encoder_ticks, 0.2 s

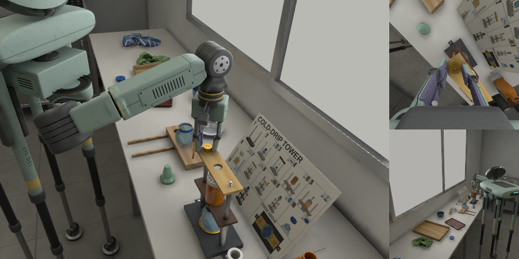R joints 54 114 -70 96 -63 105 133, 686 4 273, 0 0 -100, 99 14 0, 33. Torso joints 611. Base. Camera 903 -628 785, -31 76 -57, 92 40 4
2659,3344,1253,3143,1333,3248,3559,33,611,0,0,2048

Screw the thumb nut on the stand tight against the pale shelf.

2638,3300,1289,3142,1297,3293,3252,33,610,0,0,2048
